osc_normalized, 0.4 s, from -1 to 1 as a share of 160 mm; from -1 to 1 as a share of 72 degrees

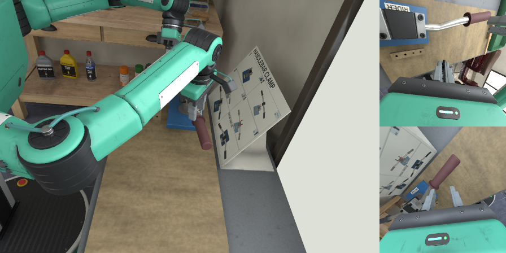R 693 -81 229, 9 14 -99, -52 -83 -17, 38. L 608 114 242, -3 -49 -87, -19 -85 49, 5. Base. Camera 588 -690 699, 11 75 -65, 99 -4 13

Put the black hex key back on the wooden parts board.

[-0.242, 0.212, 0.108, 0.134, -0.069, 0.138, 0.52, 0.020, -0.248, 0.038, -0.165, -0.001, 0.130, 1.00, 0.000, 0.000, 0.000]
